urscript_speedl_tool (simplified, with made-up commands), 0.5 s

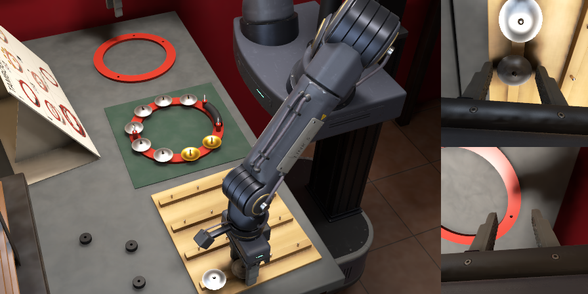R -301 854 1433, 0 100 0, -56 0 83, 44. L 49 937 620, 0 100 0, -42 0 91, 56. Camera 1766, 0 70 71, 100 0 0

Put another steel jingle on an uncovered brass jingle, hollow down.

right: speedl(in_tool([0.000, 0.000, 0.000, 0.00, 0.00, 0.00]), a=5)
right: rq_move(152)
left: speedl(in_tool([0.000, 0.001, 0.000, 0.00, 0.00, 0.00]), a=5)
left: rq_move(162)
